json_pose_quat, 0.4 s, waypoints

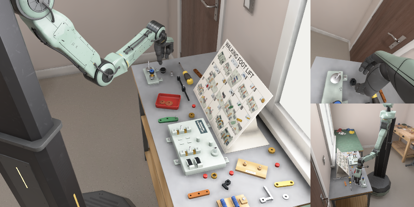R 712 -147 92, 2 0 -100, 100 2 2, 42, tips 19 26 149, 31 86 150, 9 87 150, -13 48 79. Base. Camera -578 -664 965, 70 31 -65, 37 -93 -5
{"arm": {"position": [0.712, -0.147, 0.092], "rotation": [0.007, 0.700, 0.714, 0.009], "gripper": 0.042, "thumb": [0.019, 0.026, 0.149], "index": [0.031, 0.086, 0.150], "middle": [0.009, 0.087, 0.150], "ring": [-0.013, 0.048, 0.079]}, "base": [0.000, 0.000, 0.000]}

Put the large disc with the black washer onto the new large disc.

{"arm": {"position": [0.713, -0.147, 0.045], "rotation": [0.010, 0.700, 0.714, 0.009], "gripper": 0.041, "thumb": [0.019, 0.027, 0.148], "index": [0.031, 0.087, 0.150]}}
